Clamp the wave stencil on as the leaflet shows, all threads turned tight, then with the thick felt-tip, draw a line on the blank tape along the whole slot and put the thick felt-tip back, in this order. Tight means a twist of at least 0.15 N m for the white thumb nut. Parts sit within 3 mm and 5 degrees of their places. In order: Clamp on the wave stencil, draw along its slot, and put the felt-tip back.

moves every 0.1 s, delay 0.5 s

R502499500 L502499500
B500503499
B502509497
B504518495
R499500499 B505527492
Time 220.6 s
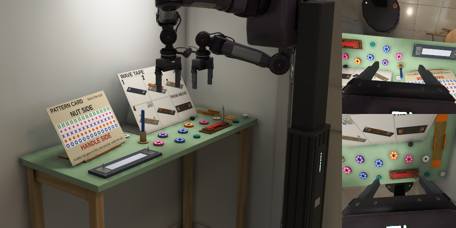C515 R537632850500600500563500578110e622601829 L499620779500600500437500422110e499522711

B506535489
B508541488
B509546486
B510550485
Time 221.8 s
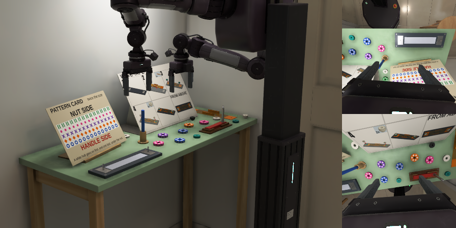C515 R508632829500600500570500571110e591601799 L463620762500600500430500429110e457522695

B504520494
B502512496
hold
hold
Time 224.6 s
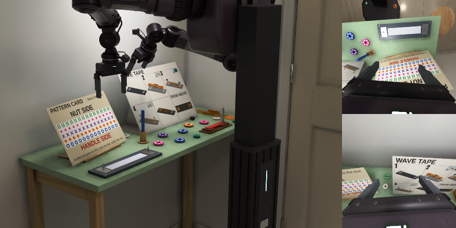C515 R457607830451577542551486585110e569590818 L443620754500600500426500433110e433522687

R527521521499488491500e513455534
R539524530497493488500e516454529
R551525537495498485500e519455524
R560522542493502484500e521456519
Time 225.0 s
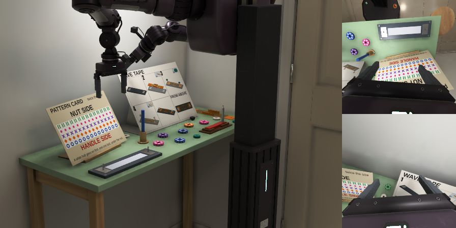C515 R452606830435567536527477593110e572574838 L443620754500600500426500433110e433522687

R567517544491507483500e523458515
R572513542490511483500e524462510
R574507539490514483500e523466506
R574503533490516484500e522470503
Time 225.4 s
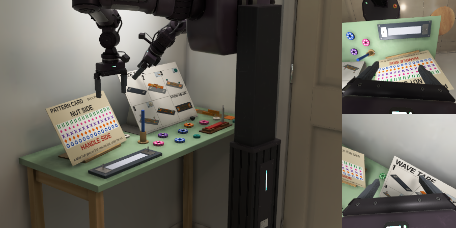C515 R468617843444578526512477597110e580554851 L443620754500600500426500433110e433522687

R570499526489518486500e522474501
R565497518489518488500e520479499
R558495512490517490500e518482498 Le499499502
R549494507492516492500e515486497 Le499500502
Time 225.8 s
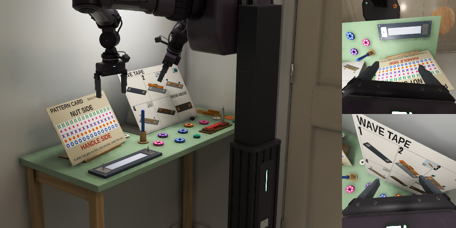C515 R499623861469593520523487596110e592537856 L443620754500600500426500433110e433522687

R540494504493514493500e511490497
R532496501494511494500e507493498
R523496499495508496500e505494498
R513497499497505498500 Le499496503
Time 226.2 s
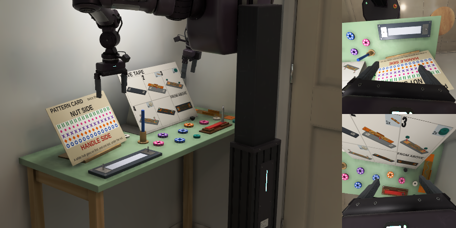C515 R527622870490599510547496588110e603527855 L443620754500600500426500433110e433521687

R506499499e499500500
hold
hold
hold
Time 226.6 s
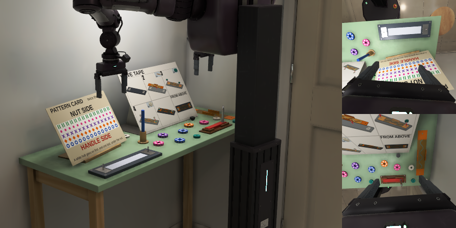C515 R542620871499600501562500579110e609523853 L443620754500600500426500433110e434522686

R501499499
hold
hold
R501498498
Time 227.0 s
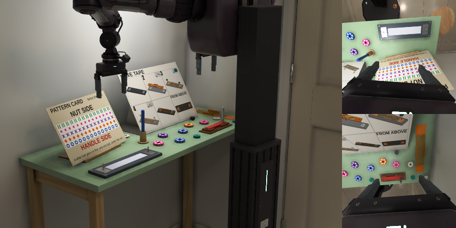C515 R543620871500600500563500578110e610523853 L443620754500600500426500433110e434522686

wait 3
R501502499 L501501499
R501507499e496508501 L501507499e499508503
R501514499e496514501 L500515499e499514503
R501521499e496518501 L500521499e499518504
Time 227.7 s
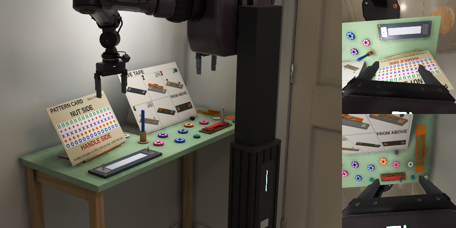C515 R543619871500600500563500578110e610523853 L443620754500600500426500433110e434522686

R501520499e496519501 L500520499e500518503
R501520499e496521501 L501520499e500520503
R501521499e497522501 L501520500e500521502
R501521499e497522501 L501521499e500522502
R500520499e497522501 L501520499e500521502
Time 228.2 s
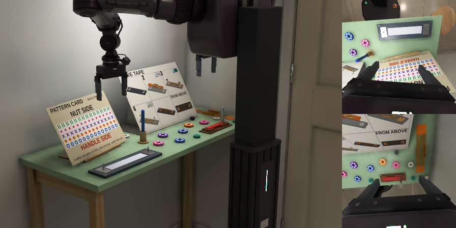C515 R543625871500600500563500578110e610528853 L443625754500600500426500433110e433528687

R500520499e496522501 L501520499e499522502
R501517499e496519501 L501518499e499519502
R501514499e497515501 L500514499e500515502
R501513499e497516501 L501514499e500516502
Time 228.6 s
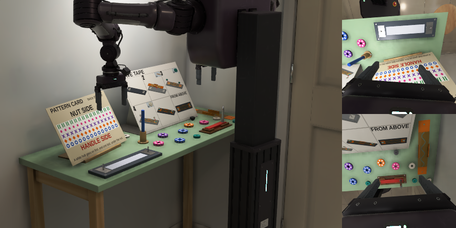C515 R543635871500600500563500578110e610538853 L443635754500600500426500433110e433537687

R501511499e498516500 L501511499e500515502
Re497510500 L500505499e500508501
hold
R500499499
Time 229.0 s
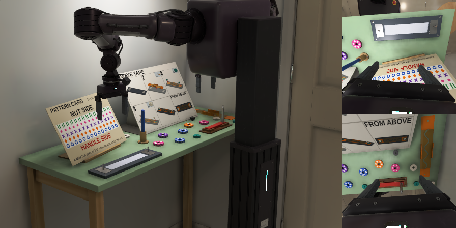C515 R543643871500600500563500578110e610546853 L443643754500600500426500433110e433546687

hold
hold
R506505513500500500494 L512502507500501500494
R511510527 L525504516500503500500
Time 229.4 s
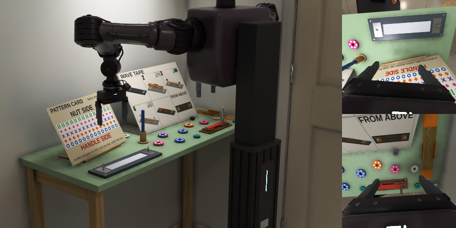C515 R543647871500600500563500578110e610550853 L443647754500600500426500433110e434550686

R515516541 L537505524500505501500
R518521551 L546507530500507501500e495500553
R520524554 L549507533500507500494e499501560
R519526551501501500494 L550507533500507499500e504505561
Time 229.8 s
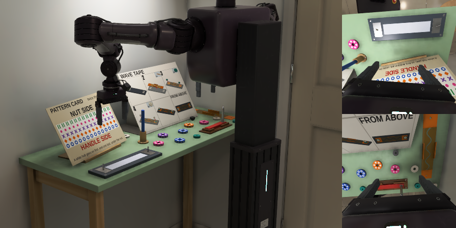C515 R543647872500600500563500578110e610551853 L443647754500600500426500433110e433550688

R515529538 L550507532501507499494e509505560
R509531523501500500494 L549508531501507500500
R504527510 L549508531501507500494
R501521501501500500494 L550508532500507500500
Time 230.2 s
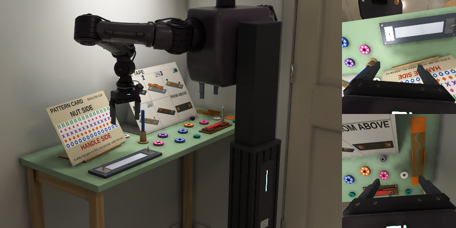C515 R550655891500600499563501578104e605554854 L461650766499600500420499439098e431550710

R500511498 L550507532500507500494e531510554
R500503498501500500494 L550507532501507500500e536509549
L549508532501507500494e540510545
R500498498500500500494 L548509531501507500500e541511539
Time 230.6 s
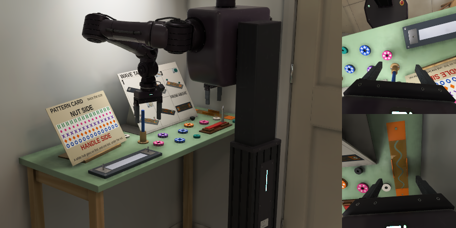C515 R556669907500600499563501578092e596562856 L483654781500600500414500448086e438554737

L548512531501507499494e546513536
L545517529500507499500e546515530
L533522522501507500494e537524519
L520527512501505500500e524530508
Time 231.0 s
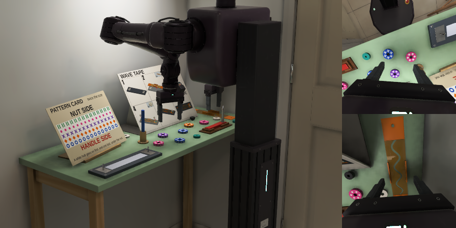C515 R556674907500600500563500578080e595563856 L506657796499600500409499458074e454558760

L508525505501503500494e513526501
R499498497500500500497 L501520500501501500500e505523497
R500499498 L499511498501500500494e501514497
hold
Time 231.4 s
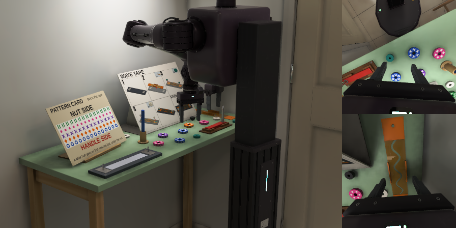C515 R556674907500600500563500578074e595564856 L526664810500600499405500468062e473566772

L500500499500500500495
R501499498500500500497
hold
R500498498
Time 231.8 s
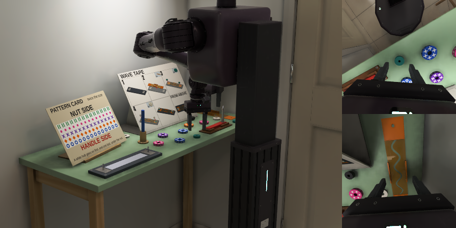C515 R556673907500600500563500578074e595563856 L530674812500600500404500471051e476575772

hold
hold
hold
hold
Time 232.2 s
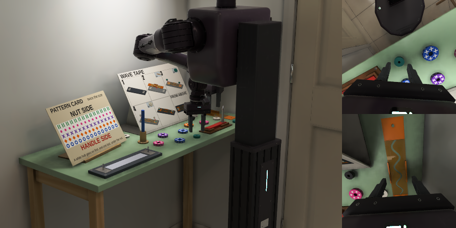C515 R556674907500600500563500578071e595564856 L530675812500600500404500471045e476575772

L500499498
L500498497
R499498497
hold
R500499498
hold
R500500498 L500501498
R500507498 L500507497
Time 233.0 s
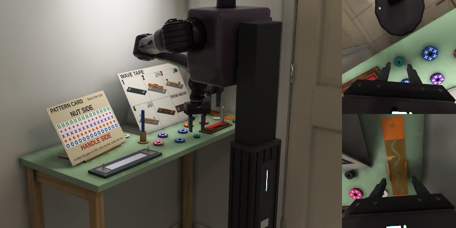C515 R556673907500600500563500578071e595563856 L530675812500600500404500471045e476575772

R499514497500499500500 L501512496e502511497
R499515497 L501513497e503516496
R499513498501500500494 L499511499500500500494e502513496
R501508499 L499506499
L500502499
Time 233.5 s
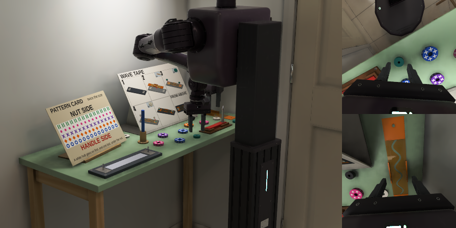C515 R556674907500600500563500578071e594564856 L530675812500600500404500471045e476576772

hold
R500498498500500500494 L500500498501500500494
R500499498
R500499498500500500494 L500499498500500500494
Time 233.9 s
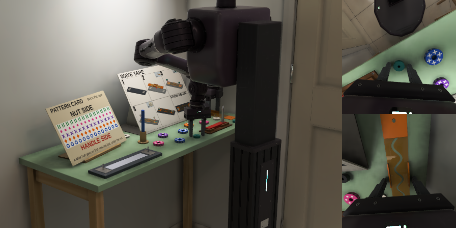C515 R555681906500600500563500578071e592568855 L530681811500600499404500471045e477581770

hold
R501498498500500500494 L500499499
hold
R500499499 L500499499500500500494
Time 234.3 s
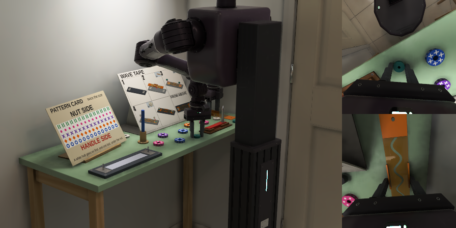C515 R556681907500600500563500578058e591568855 L530681811500600500404500471033e477581770

hold
hold
R500486498 L500487498
R501471497e507481502 L500473498
R504458491 L497460495500502500500
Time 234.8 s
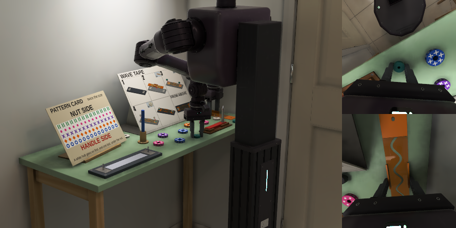C515 R556681906500600500563500578056e591568855 L530681811500600500404500471031e477581770

R509451482500499500500 L493453490500505500500e483474499
R515453470500498500500 L483456478500508500500e474463494
R519459458500497499500 L472465466499511500500e466456486
R516466448499494499500 L464478458499512500500e461466476
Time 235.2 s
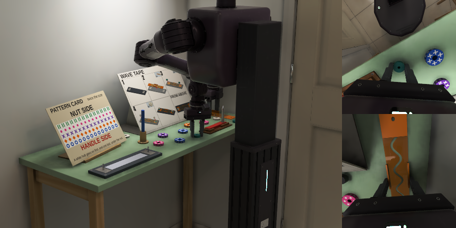C515 R555677907500600500563500578056e594564856 L530677811500600500404500472031e475579770

R507472443499490500500 L460489454499512500500e459482467
R496480441499486500500 L459494453499511500500
R486488441499482499500 L458496453499511500500e464489457
R477495441500479499500 L456496455500512500500e467486452
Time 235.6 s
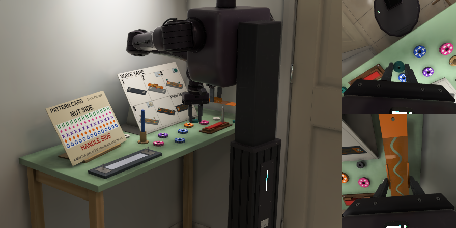C515 R560658897500600501561500579056e614553852 L524658805500600501402500481031e463563767

R471499443500478500500 L455497457500513500500
R469502444499478500500 L455497458499513500500
R469502444499478500500 L454497460499512500500
R470503443499478500500e457494514 L451498462500513500500
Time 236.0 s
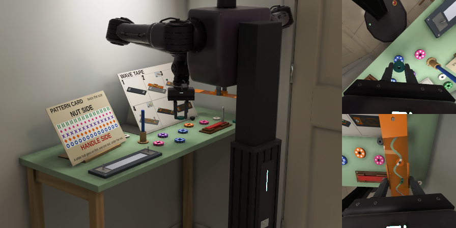C515 R561647872500600500546500589056e625552847 L507653785500600500400500499031e445556749

R469503444500479501500e448493512 L450499464500514500500
R469503445500480500500e440497509 L449499466500514501500
R468504445499481500500e435500504 L448499468500514501500
R468505446499482501500 L449500470500513500500
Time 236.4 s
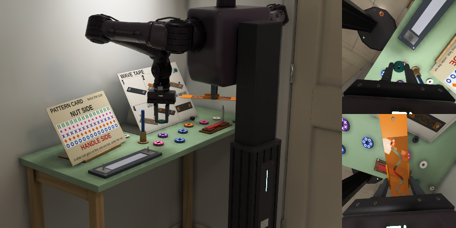C515 R548647848501600500514500599056e614551852 L486652766500600500402500519031e433552721

R469505446500482501500 L453500472499512500500
R469506446500483500500 L465499478499510501500
R469507447500484500500e434509477 L478499485500507501500
R469507447499484501500e439507471 L490499494
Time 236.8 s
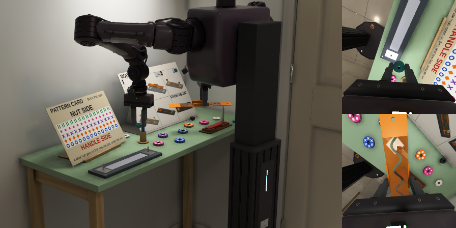C515 R534649823501600500481500598056e588549856 L463652751500600500408500539031e433551689

R469507447499484501500 Le499500502
R470508449500485501500 L502499501
R473507453500487500500
R479504463499490500500
